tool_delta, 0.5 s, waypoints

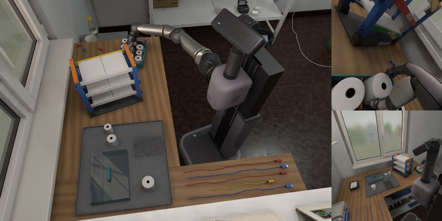R -254 1132 1176, 0 100 0, -76 0 -65, 53, tips 13 5 104, 21 71 106, 5 71 105, -8 36 46. Base. Camera 1207, 0 84 54, 100 0 0

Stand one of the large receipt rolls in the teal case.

R501500514500500500485t501518498i499491500m500491499r500500500
